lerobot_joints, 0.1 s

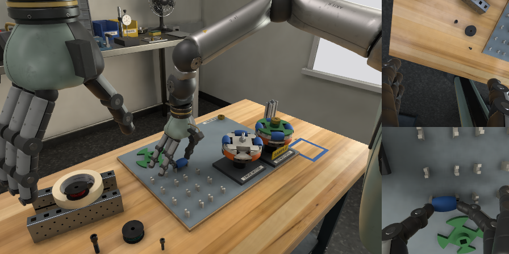R joints 108 17 -122 92 -61 16 89, 560 -82 54, 1 3 -100, 24 97 4, 33, tips 0 -26 144, 23 85 142, 0 25 147, -23 87 141. L joints -14 143 35 118 -69 49 -119, 431 279 337, 0 0 -100, 0 -100 0, 126, tips 0 76 145, 23 -74 147, 0 -74 147, -23 -74 147. Torso joints 676. Base. Camera 168 413 513, 51 -71 -49, -81 -58 0
{"right_j1.pos": 107.6, "right_j2.pos": 16.6, "right_j3.pos": -122.0, "right_j4.pos": 91.6, "right_j5.pos": -60.6, "right_j6.pos": 15.7, "right_j7.pos": 88.6, "right_grip.pos": 26, "right_thumb_x.pos": 0.0, "right_thumb_y.pos": -26.2, "right_thumb_z.pos": 144.3, "right_index_x.pos": 23.0, "right_index_y.pos": 85.0, "right_index_z.pos": 142.4, "right_middle_x.pos": 0.0, "right_middle_y.pos": 24.7, "right_middle_z.pos": 147.5, "right_ring_x.pos": -23.0, "right_ring_y.pos": 87.2, "right_ring_z.pos": 140.8, "left_j1.pos": -13.6, "left_j2.pos": 142.8, "left_j3.pos": 34.9, "left_j4.pos": 117.5, "left_j5.pos": -69.3, "left_j6.pos": 48.8, "left_j7.pos": -119.5, "left_grip.pos": 100, "left_thumb_x.pos": 0.0, "left_thumb_y.pos": 75.7, "left_thumb_z.pos": 144.9, "left_index_x.pos": 23.0, "left_index_y.pos": -74.1, "left_index_z.pos": 146.5, "left_middle_x.pos": 0.0, "left_middle_y.pos": -74.1, "left_middle_z.pos": 146.5, "left_ring_x.pos": -23.0, "left_ring_y.pos": -74.1, "left_ring_z.pos": 146.5, "t1.pos": 675.9, "forward.pos": 0.0, "left.pos": 0.0, "turn_left.pos": 0.0}

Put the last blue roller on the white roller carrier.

{"right_j1.pos": 110.5, "right_j2.pos": 19.0, "right_j3.pos": -119.2, "right_j4.pos": 95.1, "right_j5.pos": -63.8, "right_j6.pos": 16.8, "right_j7.pos": 93.8, "right_grip.pos": 15, "right_thumb_x.pos": 0.0, "right_thumb_y.pos": 0.0, "right_thumb_z.pos": 134.5, "right_index_x.pos": 23.0, "right_index_y.pos": 84.7, "right_index_z.pos": 142.6, "right_middle_x.pos": 0.0, "right_middle_y.pos": -15.6, "right_middle_z.pos": 126.2, "right_ring_x.pos": -23.0, "right_ring_y.pos": 83.5, "right_ring_z.pos": 142.9, "left_j1.pos": -13.5, "left_j2.pos": 142.8, "left_j3.pos": 35.0, "left_j4.pos": 117.7, "left_j5.pos": -69.4, "left_j6.pos": 48.8, "left_j7.pos": -119.4, "left_grip.pos": 100, "left_thumb_x.pos": 0.0, "left_thumb_y.pos": 75.7, "left_thumb_z.pos": 144.9, "left_index_x.pos": 23.0, "left_index_y.pos": -74.1, "left_index_z.pos": 146.5, "left_middle_x.pos": 0.0, "left_middle_y.pos": -74.1, "left_middle_z.pos": 146.5, "left_ring_x.pos": -23.0, "left_ring_y.pos": -74.1, "left_ring_z.pos": 146.5, "t1.pos": 676.0, "forward.pos": 0.0, "left.pos": 0.0, "turn_left.pos": 0.0}
